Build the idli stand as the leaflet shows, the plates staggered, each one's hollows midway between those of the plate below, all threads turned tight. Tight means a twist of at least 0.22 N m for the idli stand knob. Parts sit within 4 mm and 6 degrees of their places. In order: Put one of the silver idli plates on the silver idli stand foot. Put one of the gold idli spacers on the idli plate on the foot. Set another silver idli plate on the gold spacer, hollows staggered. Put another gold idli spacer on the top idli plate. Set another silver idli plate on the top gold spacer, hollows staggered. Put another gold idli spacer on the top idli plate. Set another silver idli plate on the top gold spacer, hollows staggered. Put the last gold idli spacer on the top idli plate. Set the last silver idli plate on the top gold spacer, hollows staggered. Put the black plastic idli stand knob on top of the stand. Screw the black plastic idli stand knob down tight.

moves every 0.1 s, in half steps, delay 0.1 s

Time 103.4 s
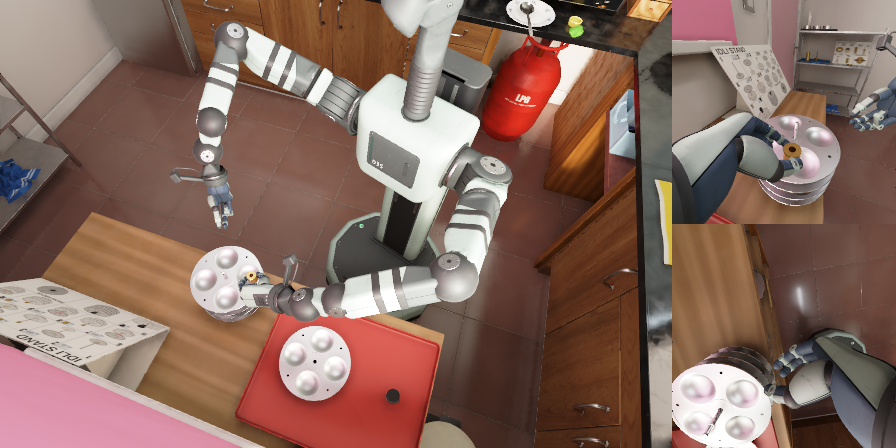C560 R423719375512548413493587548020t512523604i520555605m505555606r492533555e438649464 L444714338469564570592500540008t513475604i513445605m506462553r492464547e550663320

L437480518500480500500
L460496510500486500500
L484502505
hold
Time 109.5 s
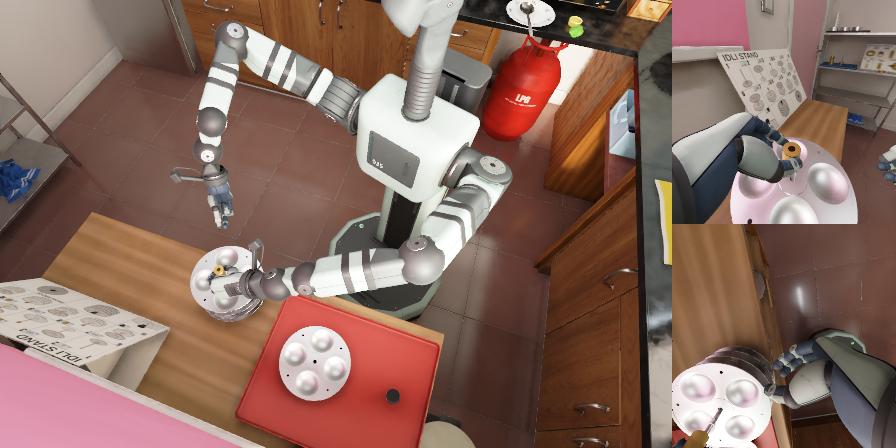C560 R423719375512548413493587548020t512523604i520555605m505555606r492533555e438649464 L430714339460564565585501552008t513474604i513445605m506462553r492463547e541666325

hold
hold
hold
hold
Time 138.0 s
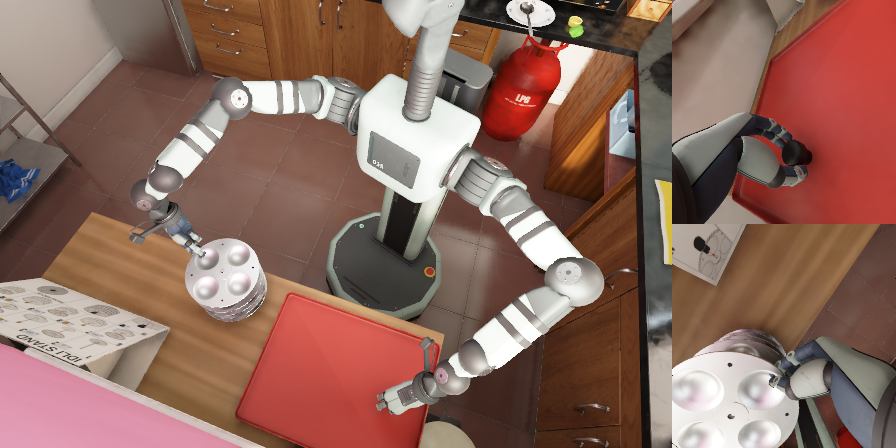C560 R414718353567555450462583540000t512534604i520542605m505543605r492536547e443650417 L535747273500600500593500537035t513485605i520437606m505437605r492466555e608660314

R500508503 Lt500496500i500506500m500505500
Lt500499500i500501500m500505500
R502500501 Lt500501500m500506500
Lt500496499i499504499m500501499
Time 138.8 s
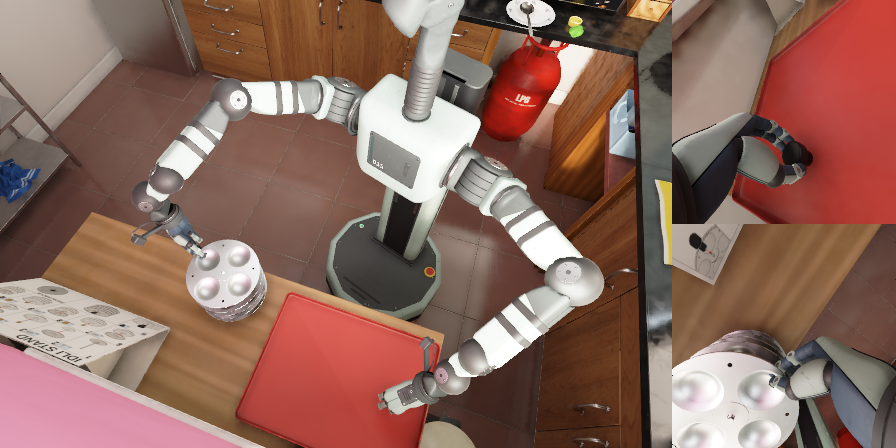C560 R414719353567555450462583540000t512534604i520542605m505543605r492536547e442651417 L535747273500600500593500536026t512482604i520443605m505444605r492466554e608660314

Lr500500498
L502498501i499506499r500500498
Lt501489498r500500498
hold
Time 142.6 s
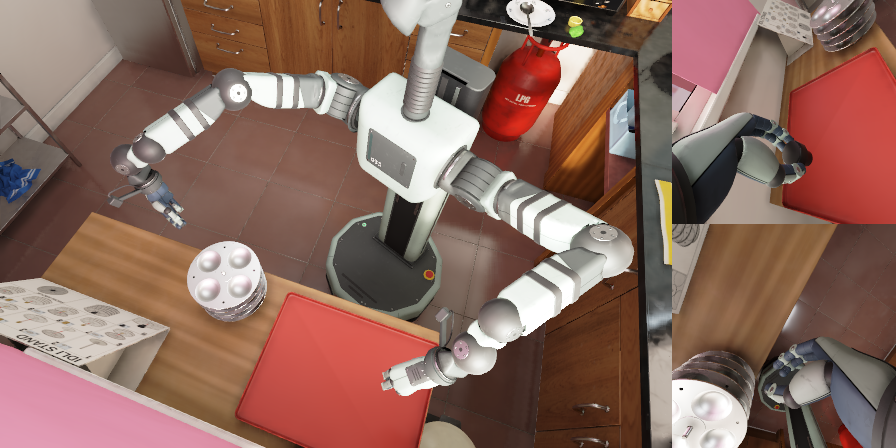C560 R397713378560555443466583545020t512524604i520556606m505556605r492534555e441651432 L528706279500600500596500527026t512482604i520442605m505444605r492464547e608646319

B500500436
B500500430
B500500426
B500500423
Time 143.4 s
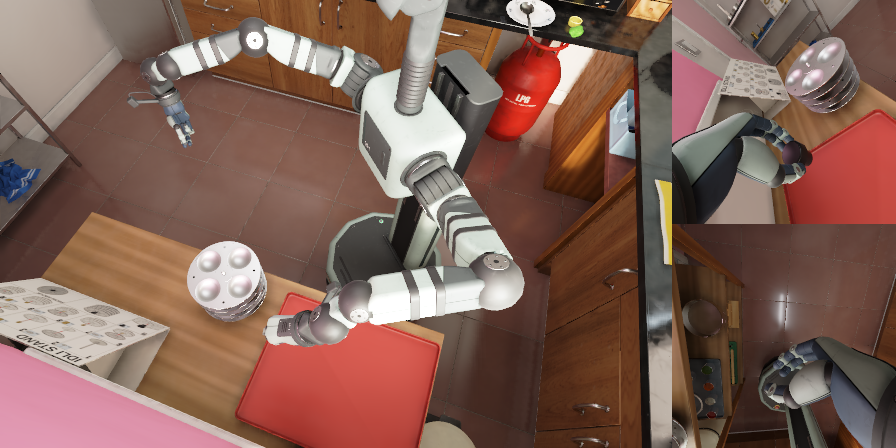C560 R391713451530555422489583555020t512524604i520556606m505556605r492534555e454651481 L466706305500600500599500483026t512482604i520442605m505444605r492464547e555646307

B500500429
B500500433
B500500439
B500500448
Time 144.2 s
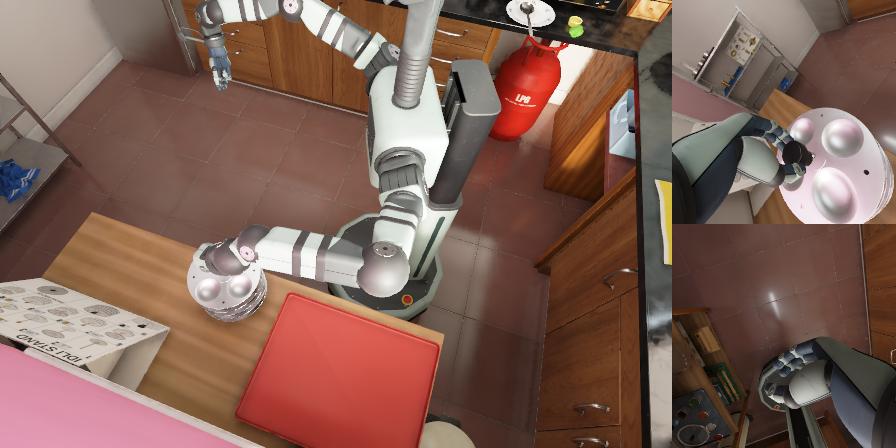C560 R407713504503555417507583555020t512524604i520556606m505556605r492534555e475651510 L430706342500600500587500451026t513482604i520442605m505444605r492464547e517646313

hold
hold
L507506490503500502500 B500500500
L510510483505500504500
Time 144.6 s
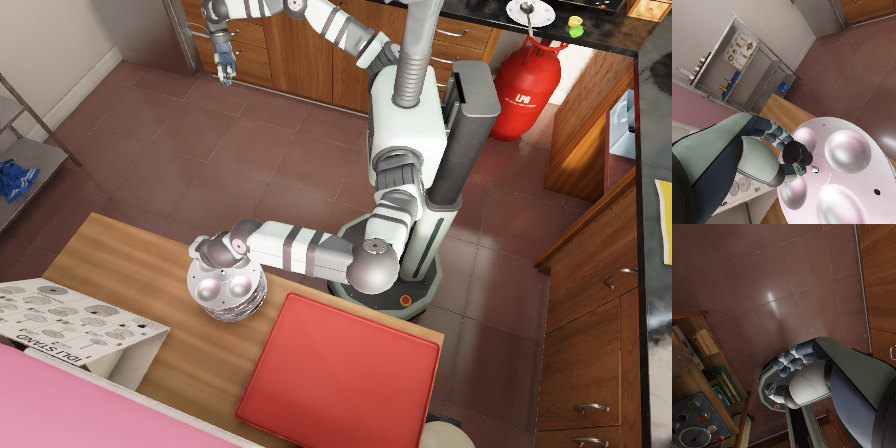C560 R408713506502555417508583555020t512524604i520556606m505556605r492534555e476651511 L429706343500600501586500450026t513482604i520442605m505444605r492464547e517647313

L508508486
hold
hold
hold
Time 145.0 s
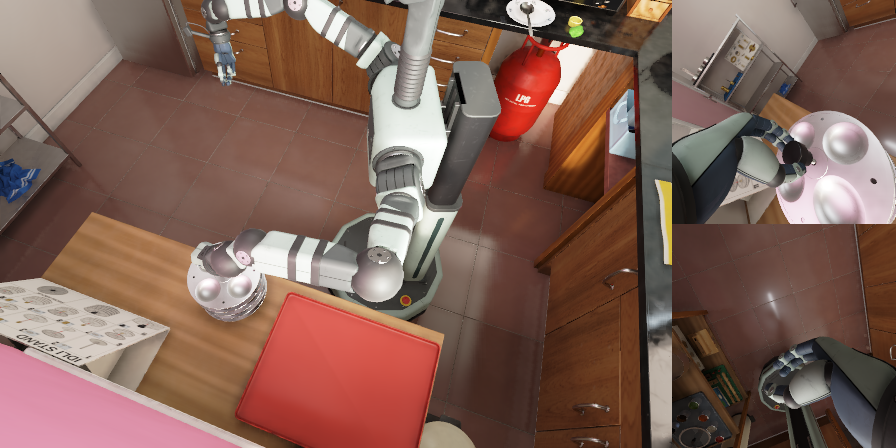C560 R408713506501555417508583555020t512524604i520556606m505556605r492534555e476651511 L430708341499600503586502450026t513482604i520442605m505444605r492464547e518649311

hold
L504498501
L506500499
L507504498500502500500
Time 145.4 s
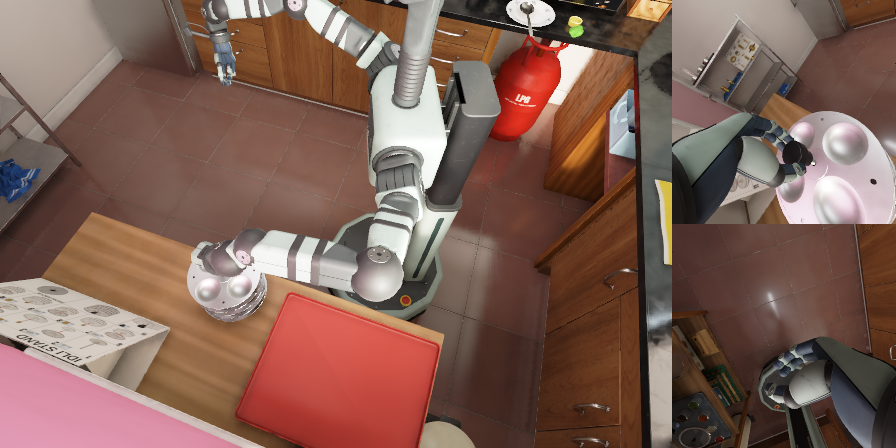C560 R408713507501555417508583555020t512524604i520556606m505556605r492534555e476651511 L430708341499600502586502450026t513482604i520442605m505444605r492464547e518649311

L507504498501512498500
L504504498502522501500
L502504501502526501500
L502504501500528500500
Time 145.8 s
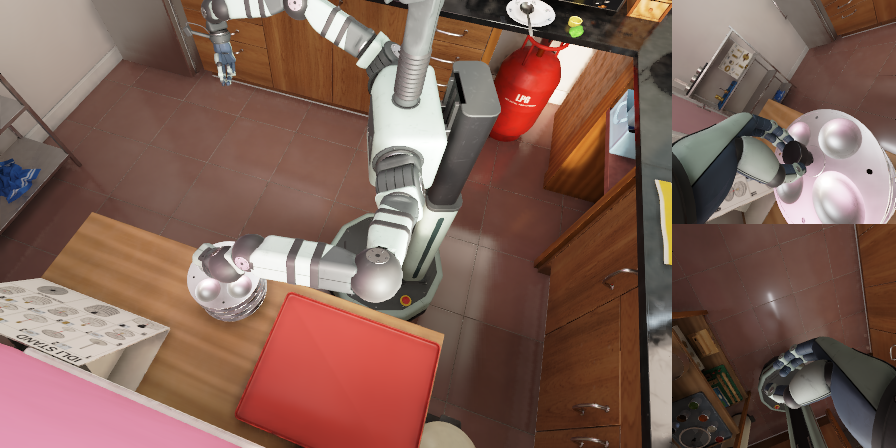C560 R408713506501555417508583555020t512524604i520556606m505556605r492534555e476651511 L430709340499600503579503439026t513482604i520442605m505444605r492464547e517650311

L503504502500532500500
L503504502500534500500
L503504500500534500500t501487497
L503506500500534500500t501486497i500508498
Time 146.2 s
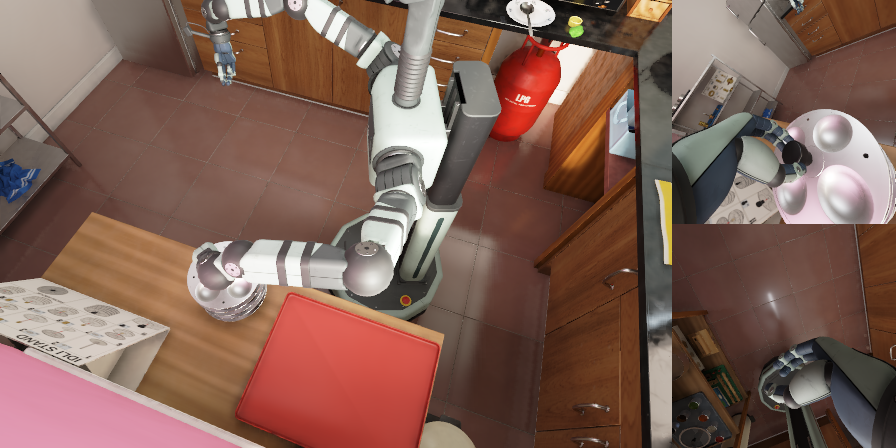C560 R409713507501555417508583555020t512524604i520556606m505556605r492534555e476651511 L430710341500600503561503421026t513482604i520442605m505444605r492464547e513648314

L503506500501534498500t501484497i499509498m500505499
L503504500501534498500i499509498
L503504500500534500500
L503506500500534500500t501485496m500505498
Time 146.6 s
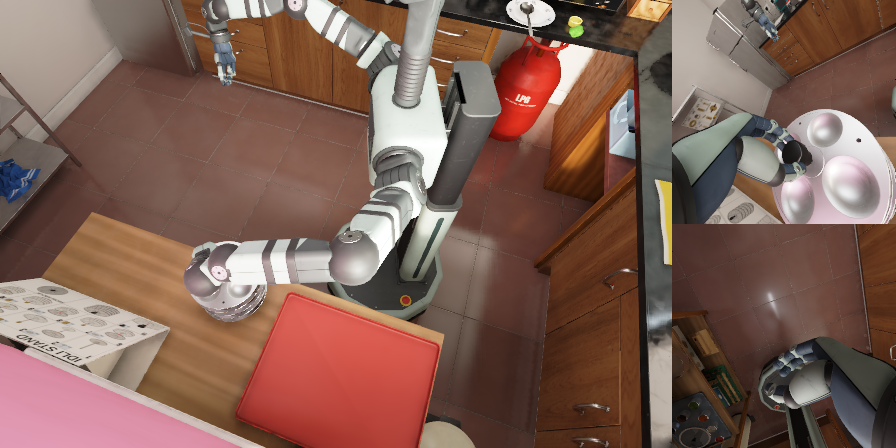C560 R408713507501555417508583555020t512524604i520556606m505556605r492534555e476651511 L430710341501600503539503408026t513481605i520442605m505444605r492464547e507646318

L503504500500534500500
L503504500500534500500
L503504500500534500500
L503504500501534498500
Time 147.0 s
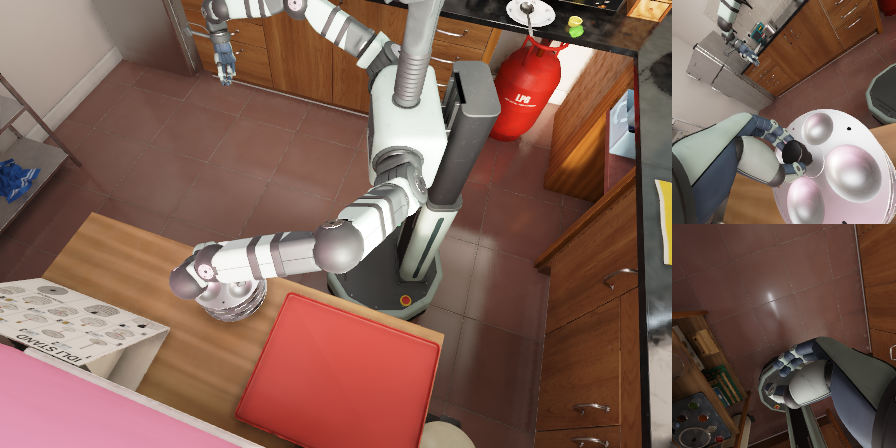C560 R408713507501555417508583555020t512524604i520556606m505556605r492534555e476651511 L430710341501600503517503402025t513481604i520442605m505444605r492464547e502644322

L503504500501534498500
L503504500500534500500
L503504500498534499500
L503506500498534499500
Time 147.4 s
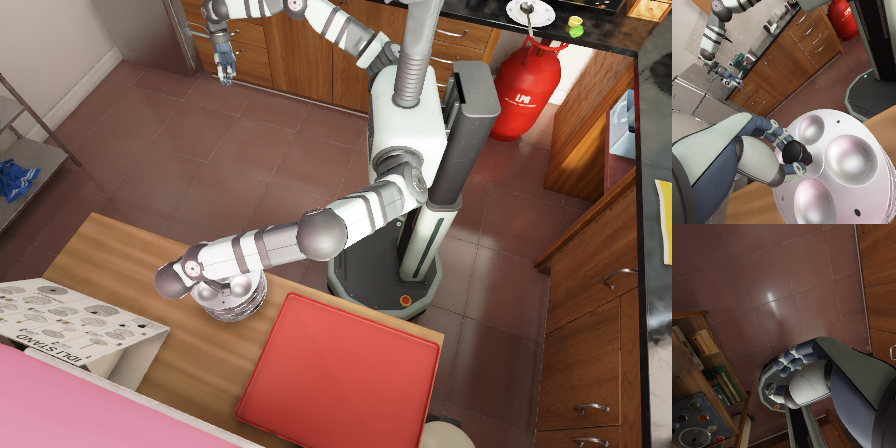C560 R408713507501555417508583555020t512524604i520556606m505556605r492534555e476651511 L430710341502600503491503400026t513481604i520442605m505444605r492464547e495644328

L503504500500534500500
L503504500500534500500
L503504500500534500500
L502504501500532500500
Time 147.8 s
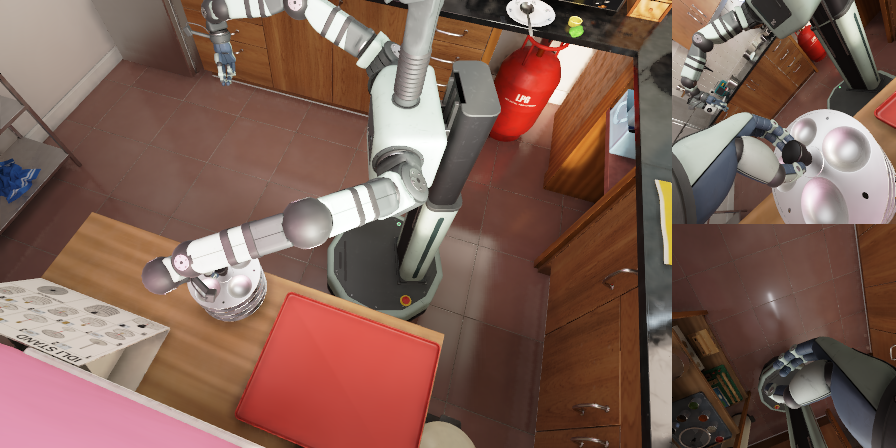C560 R408713507501555417508583555020t512524604i520556606m505556605r492534555e476651511 L430710341503600502463503407025t513481604i520442605m505444605r492464547e487645335

L503504500500520500500
hold
L503504500500502500500
hold
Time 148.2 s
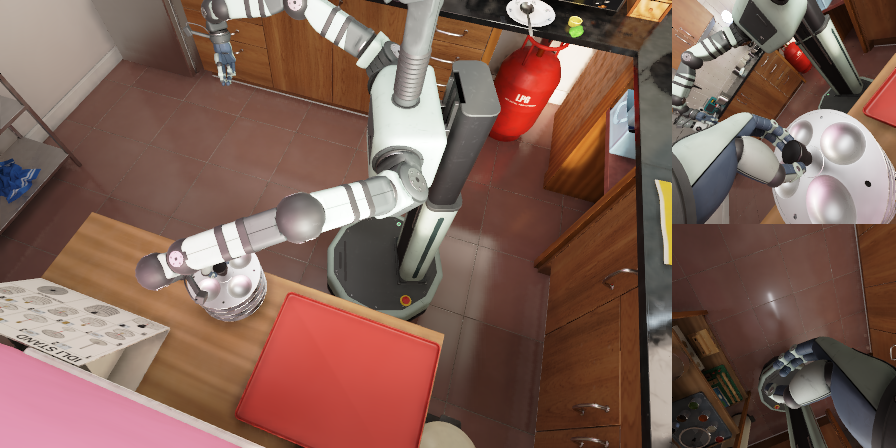C560 R408713507501555417508583555020t512524604i520556606m505556605r492534555e476651511 L430710341503600502454503411025t513481604i520442605m505444605r492464547e485646337

hold
hold
L502504501498508499500
L500504500500518500500
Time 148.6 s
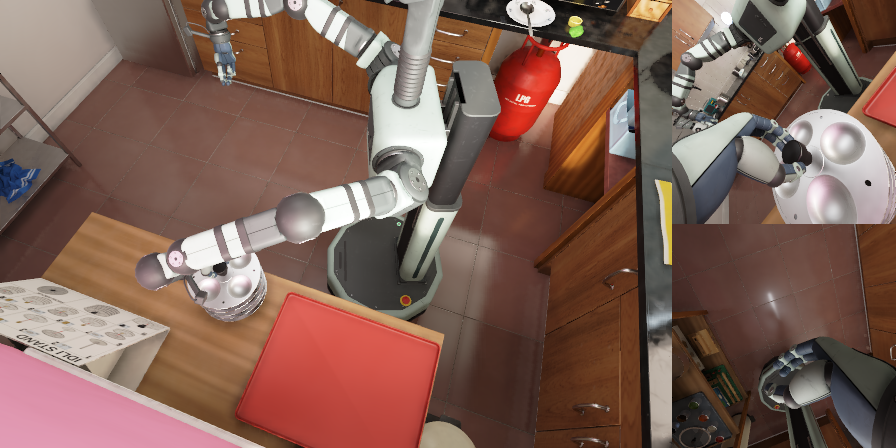C560 R409713507501555417508583555020t512524604i520556606m505556605r492534555e476651511 L430710341503600502452503413025t513481604i520442605m505444605r492464547e484646337

L500506500500524500500t500486497m500505499
L500506500500524500500
L500504500500524500500
L501504498500524500500
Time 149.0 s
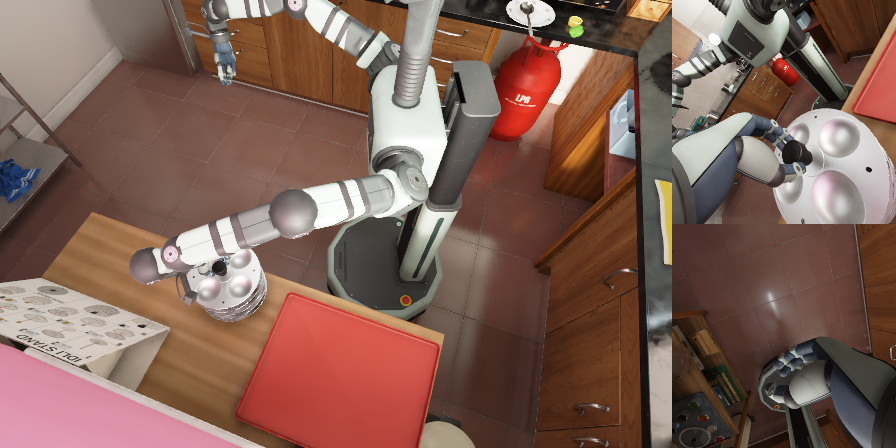C560 R408713507501555417508583555020t512524604i520556606m505556605r492534555e476651511 L430710341504600501437503423026t513481604i520442605m505444605r492464547e481648341

L503504500500524500500
L503506500500522500500
L503504500500522500500
L503504500498522499500
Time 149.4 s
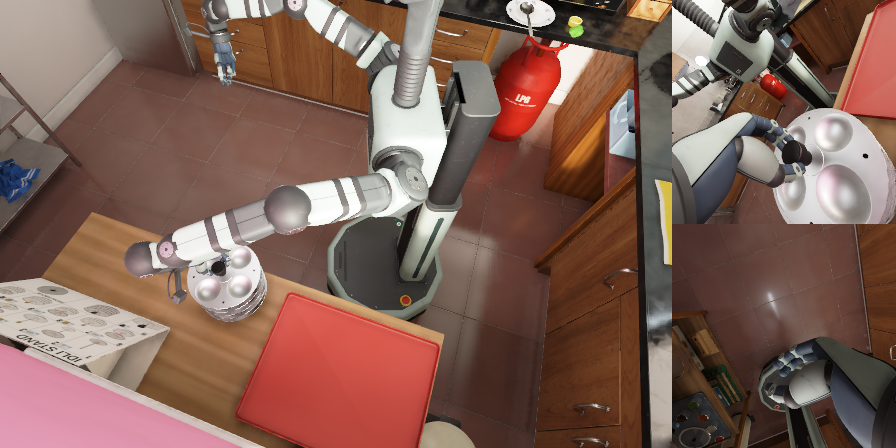C560 R408713507501555417508583555020t512524604i520556606m505556605r492534555e476651511 L430710341504600501424504435026t512481604i520442605m505444605r492464547e479650344

L503504500498514499500
hold
hold
L504500501501500506500t501489498i499507498m500504499
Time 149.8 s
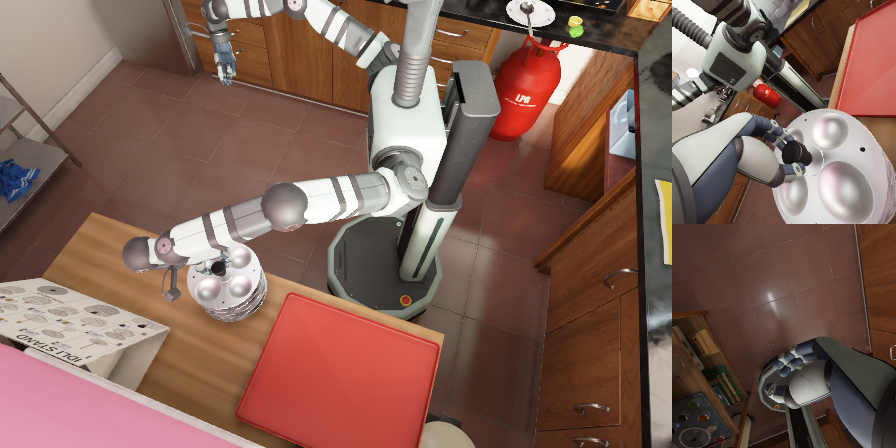C560 R408713507501555417508583555020t512524604i520556606m505556605r492534555e476651511 L430710341505600500420504440026t512481604i520442605m505444605r492464547e478650345

L504502501500492510500t500496500i500502500m500501500
L506506502498450509500t500501500i500499500m500499500
L505506504498404503500
L504506501500382500500t501500500i500499500m500499500
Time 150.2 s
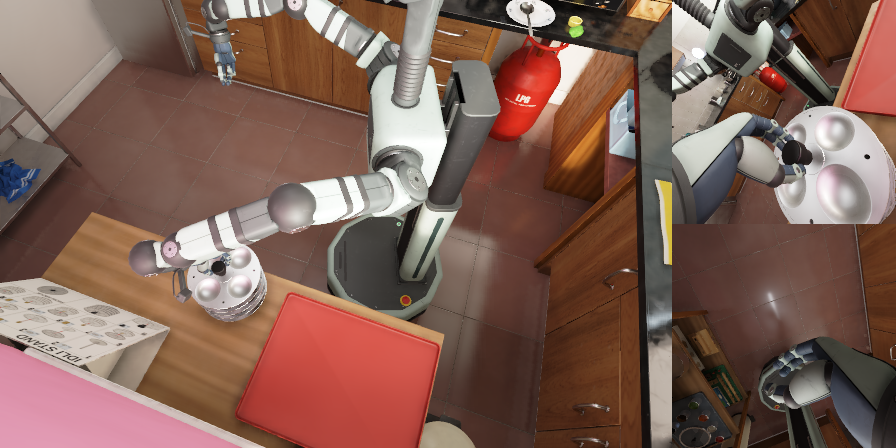C560 R408713507501555417508583555020t512524604i520556606m505556605r492534555e476651511 L430711341499600499446499416029t512483604i520441606m505443605r492464547e485645338

L504502498500382500500t501500500i500499500m500499500
L504498501500382500500t500502500i500497500m500497500
L503498502500382500500t500505500i499493500m500493500r500501503
L502498504500382500500i499494500r500501504e592516436
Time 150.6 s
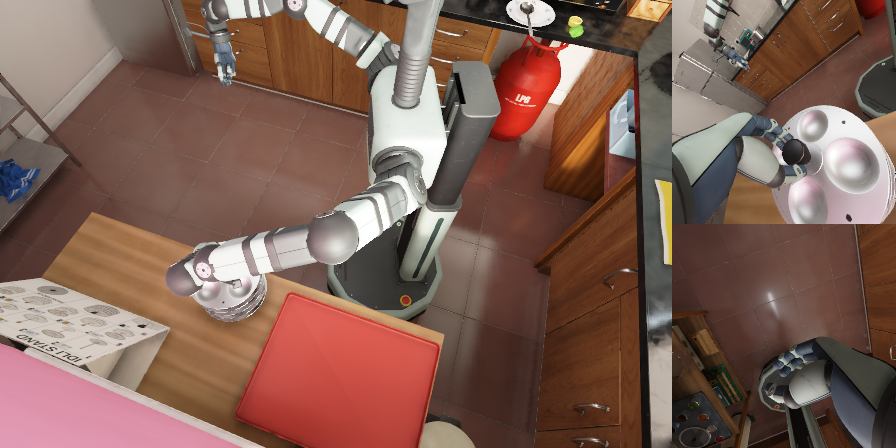C560 R408713506502555417508583555020t512524604i520556606m505556605r492534555e476651511 L430711341500600500533500405034t512485605i520438606m505439605r492465547e505642322

L502498504500382500500t500502500i500497500r500500505
L502498501499382502500t500499500r500501505
L500500500497382500500r500501504
L500500500498380499500r500501503
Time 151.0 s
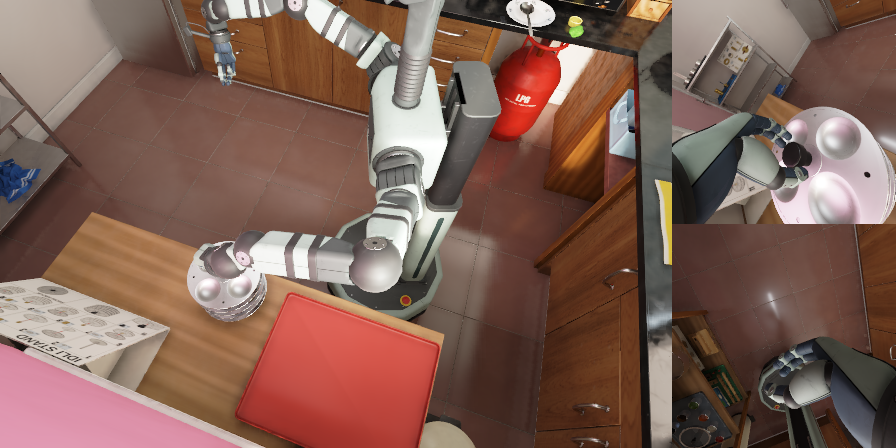C560 R409713506501555417508583555020t512524604i520556606m505556605r492534555e476651511 L430711341500600500594500466039t512487605i520434606m505435605r492466553e519644314

L500498500498380499500r500500502e462468534
L500498500499386502500e435466551
L500498500499388502500
L502498501497386500500
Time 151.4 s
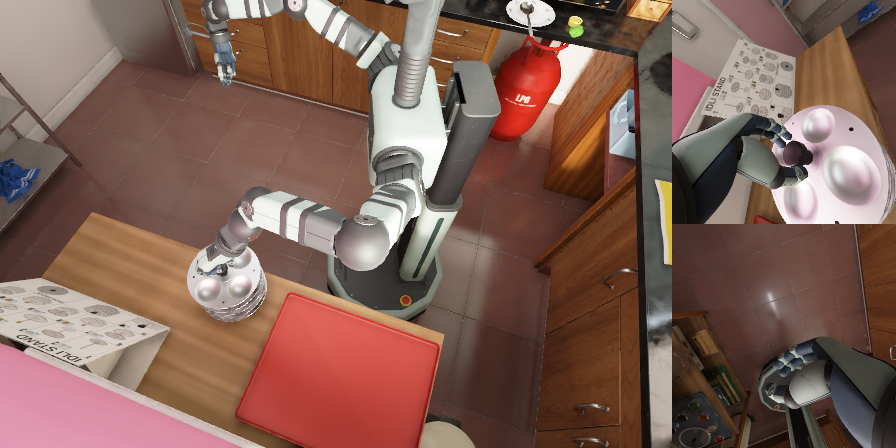C560 R408713506501555417508583555020t512524604i520556606m505556605r492534555e476651511 L430711341500600500587500549039t512486605i520434606m505435605r492466555e508635326

L502498501498382499500e402456636
L502498501500380500500e410464660
L503498500499380502500e419486664
L503496500499380502500e423520652
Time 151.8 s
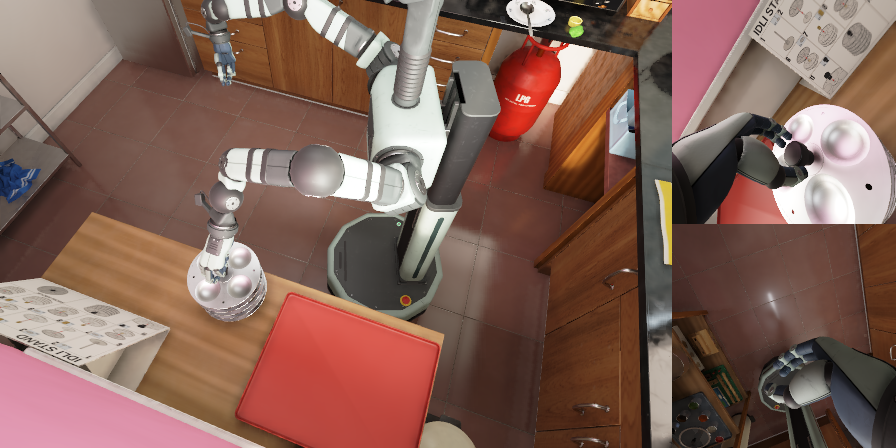C560 R408713507501555417508583555020t512524604i520556606m505556605r492534555e476651511 L430711341500600500517500599039t512486605i520434606m505435605r492466555e490627357

L501498498500382500500e424554630
L500498500500398500500
L500498500500418500500
L503502500502428501500e445592554
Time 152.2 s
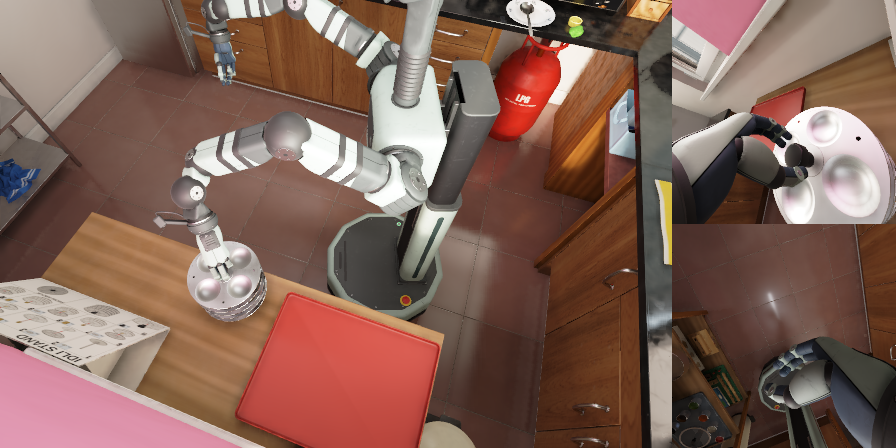C560 R408713507501555417508583555020t512524604i520556606m505556605r492534555e476651511 L430711341500600500444500583039t512486605i520434606m505435605r492466555e476641378

L502500501500444503500
L503498502500472500500
hold
hold
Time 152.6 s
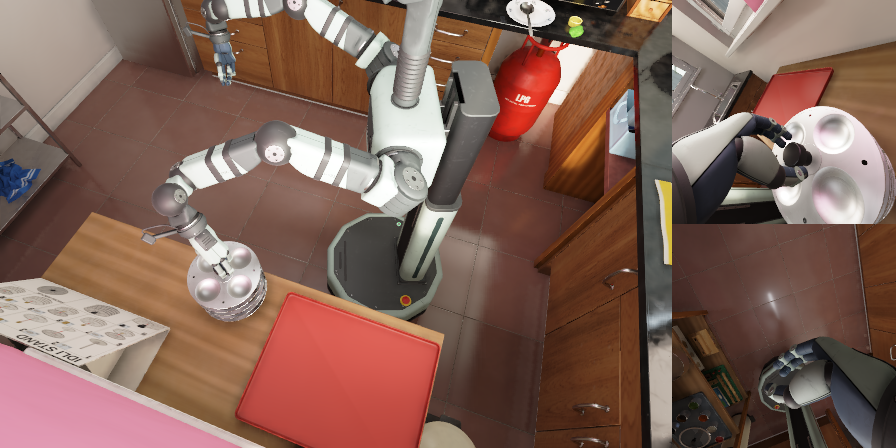C560 R408713507501555417508583555020t512524604i520556606m505556605r492534555e476651511 L430711342500600500424500566039t512486605i520434606m505435605r492466555e471651384

hold
hold
hold
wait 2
L507502498
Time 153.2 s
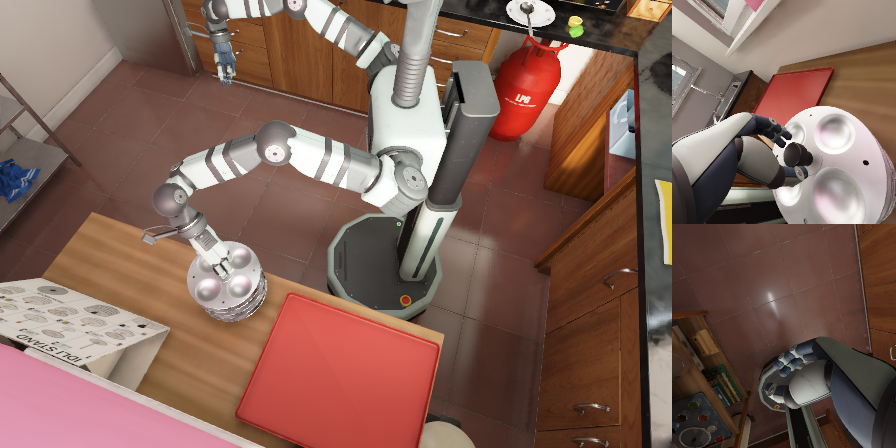C560 R408713507501555417508583555020t512524604i520556606m505556605r492534555e476651511 L430711341500600500425500566039t512486605i520434606m505435605r492466555e471651384

hold
hold
L504500498
hold
Le500498500
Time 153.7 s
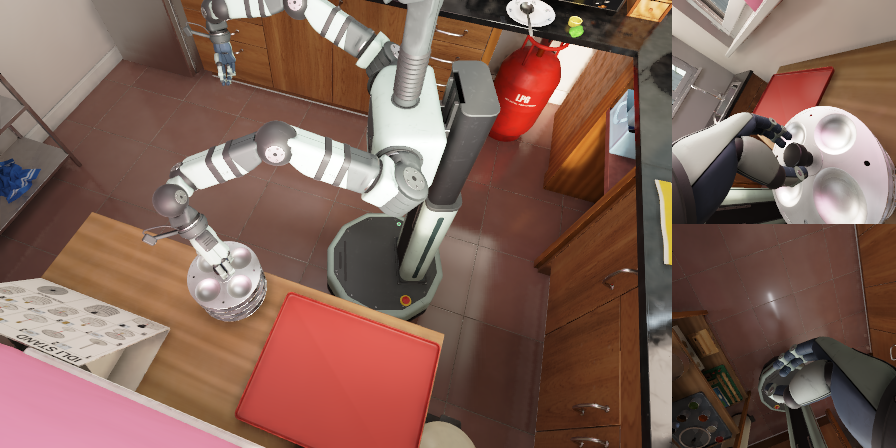C560 R408713507501555417508583555020t512524604i520556606m505556605r492534555e476651511 L430711341500600500425500566039t512486605i520434606m505435605r492466555e471650384

L507504500
L509508502t500498500i500502500m500502500
L507508500t500495500i500506500m500505500
Lm500505500e504496501
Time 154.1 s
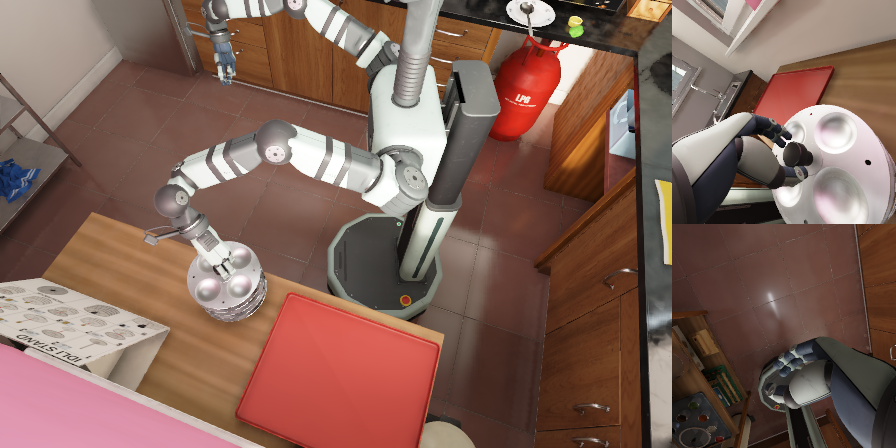C560 R408713507501555417508583555020t512524604i520556606m505556605r492534555e476651511 L431712342500600500425500566037t512486605i520435606m505436605r492466555e471649383

L504500498500502500500t500495500i500506500m500505500
Lt500501500i500506500m500505500
Lt500501500i500506500m500505500
L506500499500504500500i499502500m500506500
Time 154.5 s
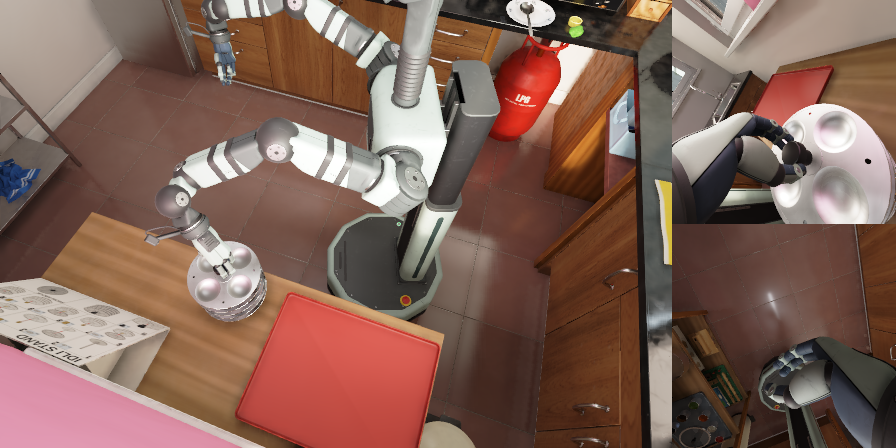C560 R408713507501555417508583555020t512524604i520556606m505556605r492534555e476651511 L431712342500600500425500566029t512484605i521442606m505442606r492466555e472647383

L507502498500536500500t501488498i499505498m500504498e524454488
L507504498500574500500t502477494i498510497m500507496r500500498
L506504499502598501500t503467489i498514495m500510495
L506506499502612501500r500500497
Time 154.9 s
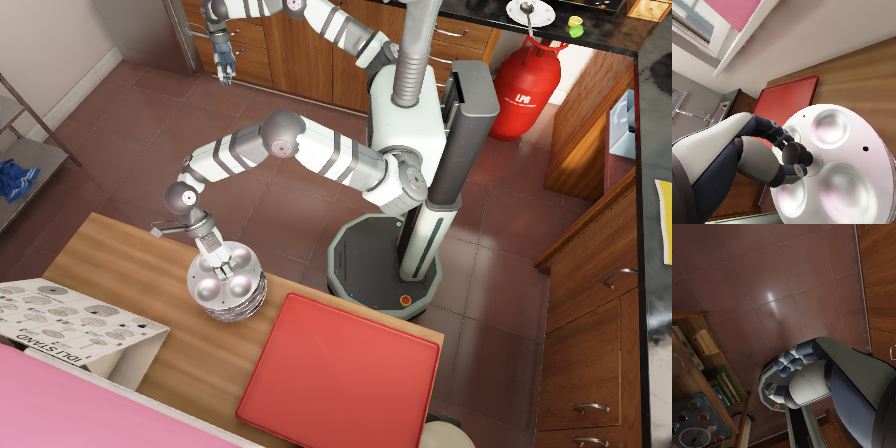C560 R408713507502555417508583555020t512524604i520556606m505556605r492534555e476651511 L431713341500600500446501584026t513483605i520444605m505445605r492466555e478637380

L506508499500620500500t501470490m500511496e571432468
L506510499501620498500t500471490r500500498
L507510500501620498500i498516495r500500498
L507512500501622498500
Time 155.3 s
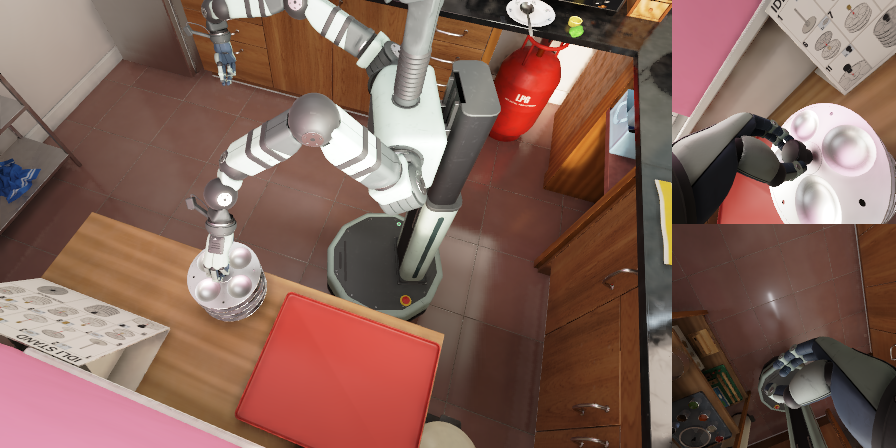C560 R409713507501555417508583555020t512524604i520556606m505556605r492534555e476651511 L431713341499600499539501592025t515480604i520442606m505443605r492466552e497619368

L507512500502620497500t499473491m499513495r500500498
L509512502502618497500
L509512502501618498500r500500498
L509512502501618498500
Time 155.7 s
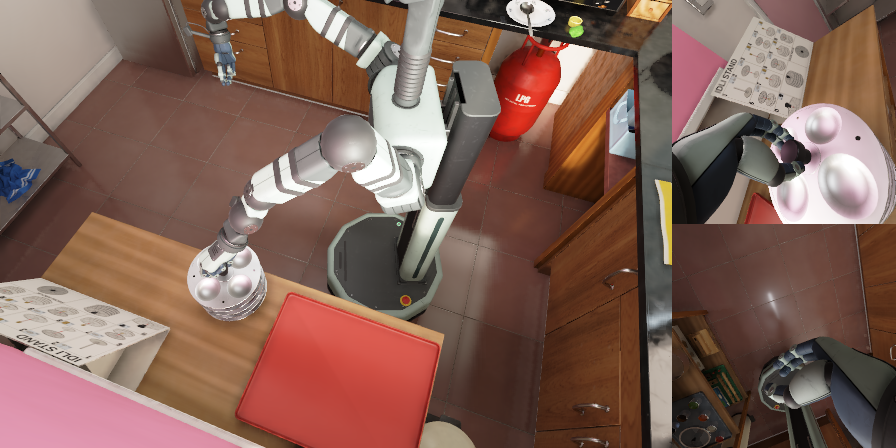C560 R408713507502555417508583555020t512524604i520556606m505556605r492534555e476651511 L431712342499600500596501528024t512479604i521442606m505442605r492466550e511618345

L508512499500620497500
L510512497500622497500t504474491m500515494r500499499
L509512494500622497500
L509510494500620497500
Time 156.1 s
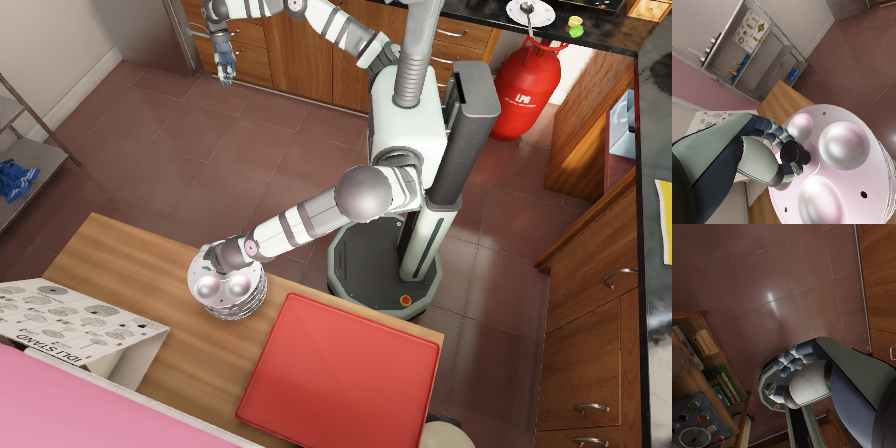C560 R408713507501555417508583555020t512524604i520556606m505556605r492534555e476651511 L430712342498600500588501453024t510479604i521442606m504442605r492466548e512625334

L509510494500620497500
L510510493500622497500t505474491r499499499
L509510492500622497500
L509508492500620497500
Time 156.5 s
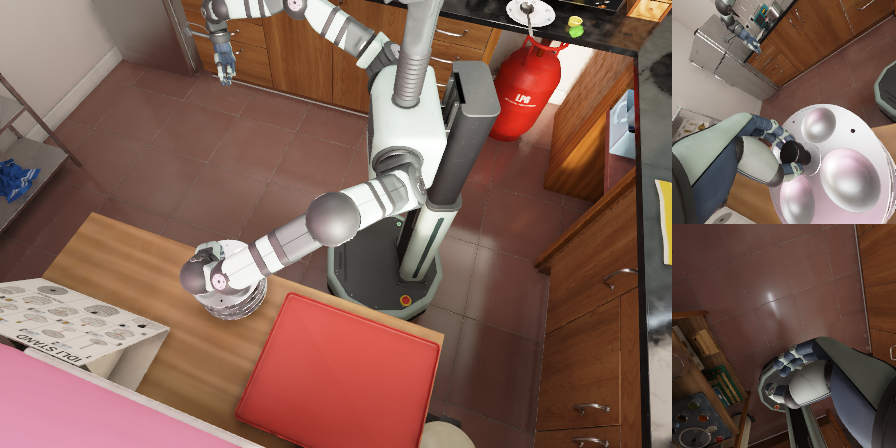C560 R408713507501555417508583555020t512524604i520556606m505556605r492534555e476651511 L430713342498600500506500400024t510480604i521442605m504442605r491464547e494642330

L509508492497620498500e424574526
L509508492497620498500e429562542
L508506493500598497500t503485496i498509497m500508497e445548541
L506502492500550497500t500498500i500501500m500501500
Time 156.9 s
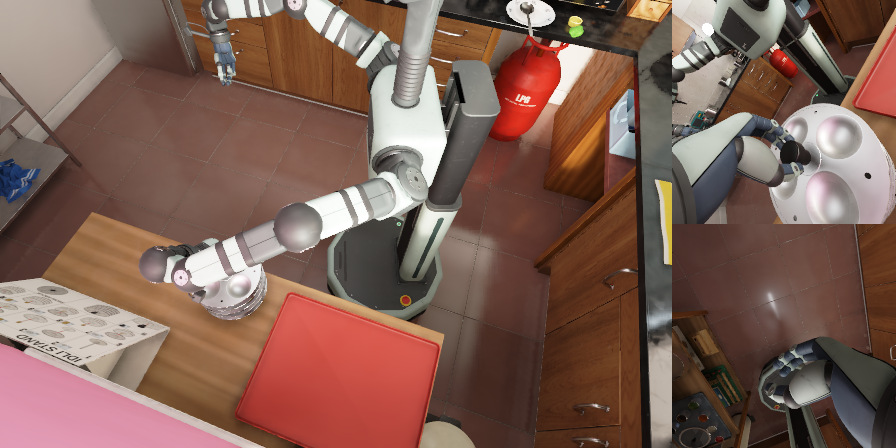C560 R408713507501555417508583555020t512524604i520556606m505556605r492534555e476651511 L431713342499600500428499431025t510480604i521443605m504443605r491464547e481654337

L506500492498492499500t500499500i500499500m500499500
L507498490498434499500t500500499m500499500
L507500490498394499500t501500500i500499500
L506500495500380497500t501501500i500499500m500500499
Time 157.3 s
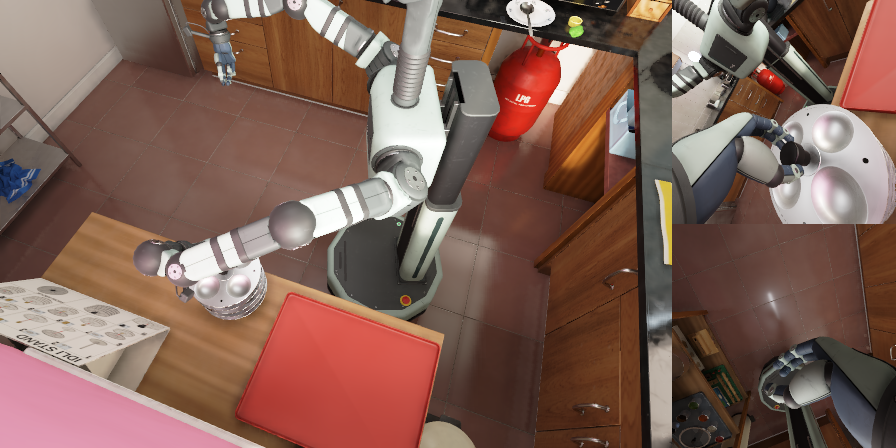C560 R408713507502555417508583555020t512524604i520556606m505556605r492534555e476651511 L431713342499600500442500418028t509481604i521441606m504439606r491464547e486649333

L504500498500378497500t500504500i500495500m500498499
L501502498498380499500t501506500i500493500m500496499r500501504
L502502497498380499500t502505500i500495499m501495499
L504502498498380499500i499498500m501497500r500501504e573444502
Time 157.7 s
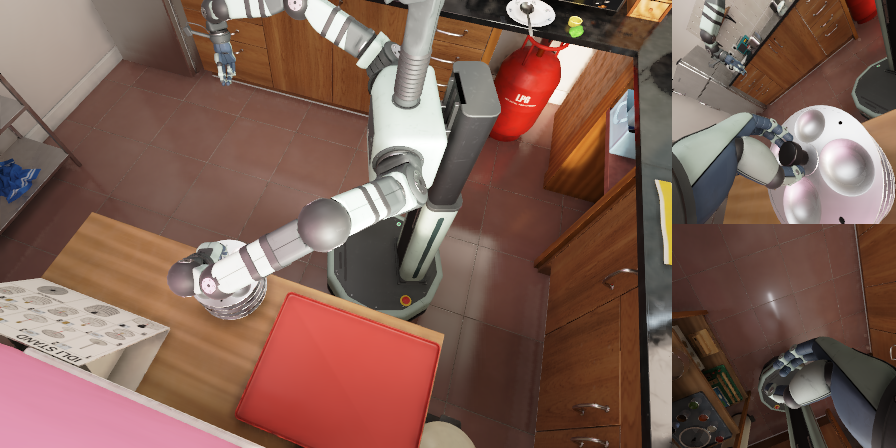C560 R408713507502555417508583555020t512524604i520556606m505556605r492534555e476651511 L431713342500600500528500404037t510485604i521436606m505435605r491465549e502634330

L504500498500380500500t502501500m501500500r500501504
L504500498498380499500t501500500r501501504
L503500500498380499500m500502500r501501504
L500500500497380500500
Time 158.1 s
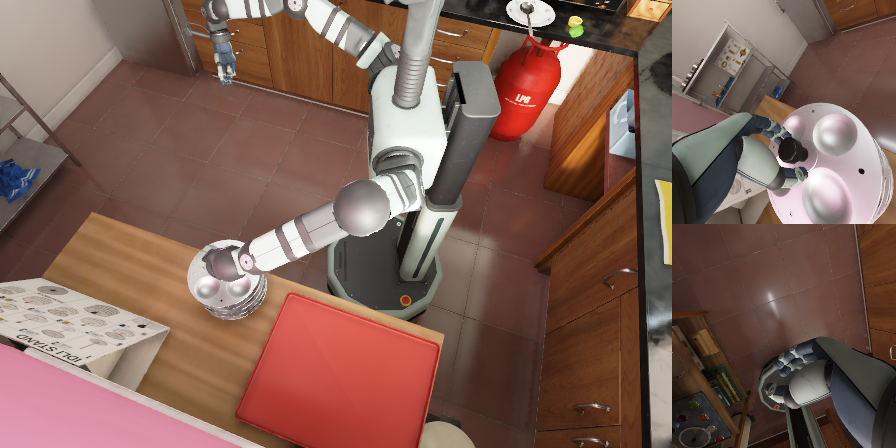C560 R409713506501555417508583555020t512524604i520556606m505556605r492534555e476651511 L431713341501600501593499463041t512487604i520434606m506433605r492466554e513624335

L501498498497382500500r500500501
L501498498497384500500i500502499
L501498498499384502500
L500498500499382502500
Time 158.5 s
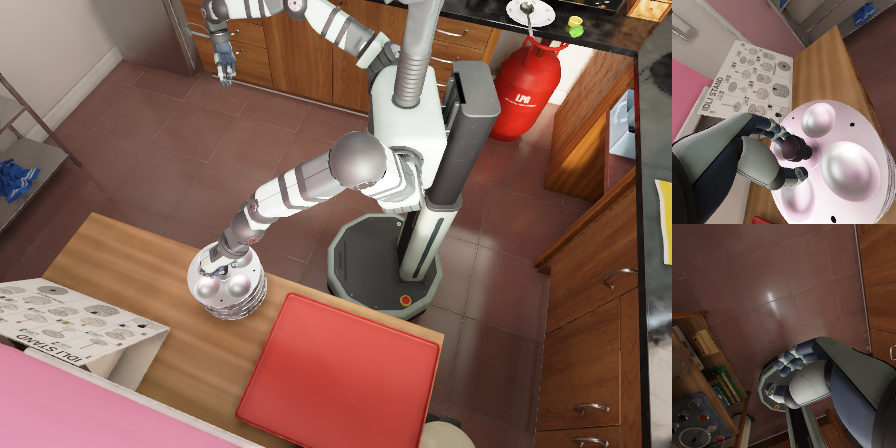C560 R408713507501555417508583555020t512524604i520556606m505556605r492534555e476651511 L431713341500600500588500548039t512487604i520435605m506435605r492466555e505617356

L500498500499380502500i500499500
L500498500500380500500
L501498498500380500500
L501500498500378500500
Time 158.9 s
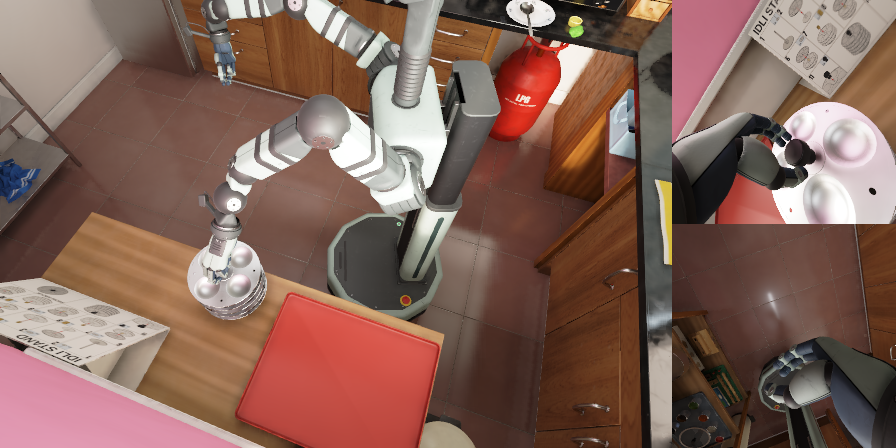C560 R408713507501555417508583555020t512524604i520556606m505556605r492534555e476651511 L431712341500600500518500598039t512487604i520435605m506435605r492466555e490624374

L503500500500382500500i500502500m500502500
L501500498500392500500i500505500m500504500
L501502498502402501500t501499500m500504500
L500502500502436501500i500504500m500504500
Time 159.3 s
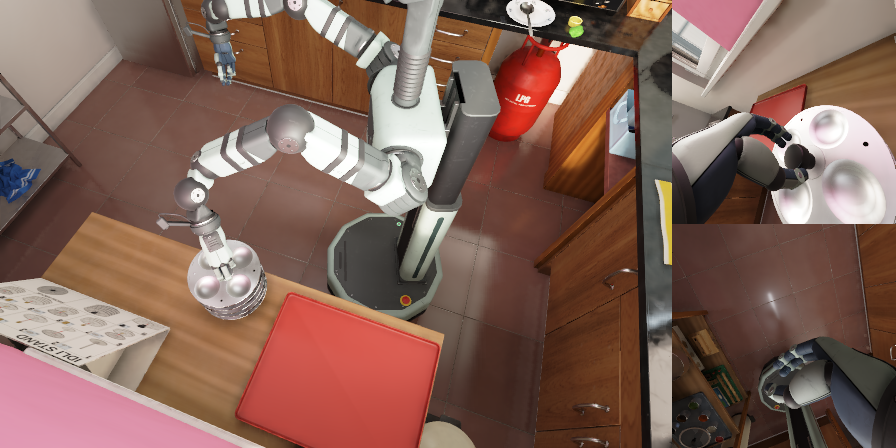C560 R408713507501555417508583555020t512524604i520556606m505556605r492534555e476651511 L431712341500600499446501584039t511489604i520437605m505436605r492466555e478637380

Li500504500m500504500
Li500504500m500504500
L507498498i500504500m500504500
Li500504500m500504500
